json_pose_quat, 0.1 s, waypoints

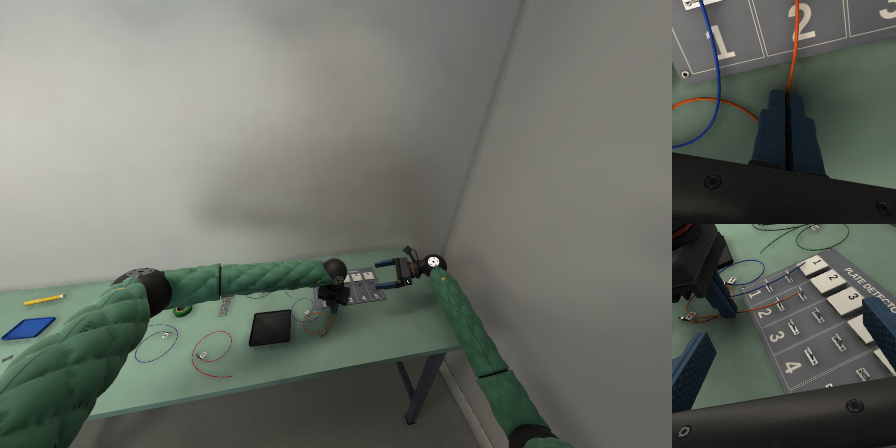R 771 -287 127, 27 90 -34, 96 -29 0, 110. L 721 -102 25, 6 0 -100, -43 -90 -3, 2. Base. Camera 154 -18 758, 84 -14 -52, -16 -99 0
{"right": {"position": [0.771, -0.287, 0.127], "rotation": [0.344, -0.658, -0.486, -0.460], "gripper": 0.110}, "left": {"position": [0.721, -0.102, 0.025], "rotation": [0.007, -0.975, 0.222, -0.029], "gripper": 0.002}, "base": [0.000, 0.000, 0.000]}

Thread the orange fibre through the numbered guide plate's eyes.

{"left": {"position": [0.726, -0.103, 0.025], "gripper": 0.004}}
